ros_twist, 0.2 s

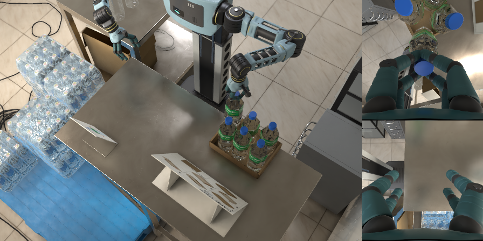R 369 -165 256, 0 58 -82, 100 -1 0, 79, tips 19 -48 131, 19 48 131, -19 48 131, -19 -48 131. L 327 420 338, -1 -1 -100, 89 -46 -1, 0, tips 21 3 126, 19 -8 129, -19 -4 128, -19 7 129. Base. Camera 1164 836 1840, -35 -31 -88, -59 80 -5

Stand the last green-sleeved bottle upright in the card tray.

right_twist: {linear: {x: 0.000, y: 0.002, z: 0.000}, angular: {x: 0.00, y: 0.00, z: 0.00}}
right_gripper: {position: 0.080}
right_thumb: {thumb_x: 0.000, thumb_y: 0.000, thumb_z: 0.000}
right_index: {index_x: 0.000, index_y: 0.000, index_z: 0.000}
right_middle: {middle_x: 0.000, middle_y: 0.000, middle_z: 0.000}
right_ring: {ring_x: 0.000, ring_y: 0.000, ring_z: 0.000}
left_twist: {linear: {x: -0.002, y: 0.014, z: 0.001}, angular: {x: 0.02, y: -0.02, z: -0.02}}
left_gripper: {position: 0.000}
left_thumb: {thumb_x: 0.000, thumb_y: 0.000, thumb_z: 0.000}
left_index: {index_x: 0.000, index_y: 0.000, index_z: 0.000}
left_middle: {middle_x: 0.000, middle_y: 0.000, middle_z: 0.000}
left_ring: {ring_x: 0.000, ring_y: 0.000, ring_z: 0.000}
cmd_vel: {linear: {x: 0.000, y: 0.000}, angular: {z: 0.00}}
